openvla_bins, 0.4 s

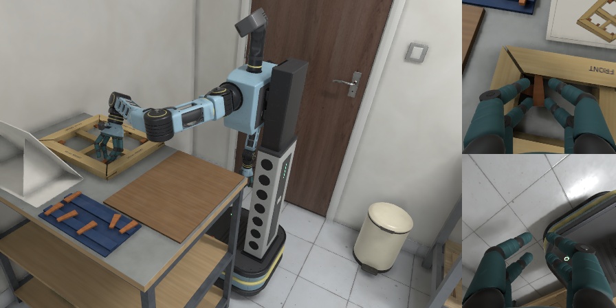R 88 189 2086, -8 85 53, 44 51 -74, 20, tips 19 -18 131, 19 18 131, -19 18 131, -19 -18 131. L -491 8 1316, -25 97 4, -94 -25 25, 27, tips 19 22 131, 19 -21 131, -19 -17 133, -19 16 133. Base. Camera 1634, 8 -84 -53

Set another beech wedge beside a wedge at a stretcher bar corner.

128 128 128 128 128 128 45 128 128 128 128 128 128 128 128 128 128 128 128 125 132 123 129 129 127 61 128 128 128 128 128 128 128 128 128 128 128 128 128 128 128
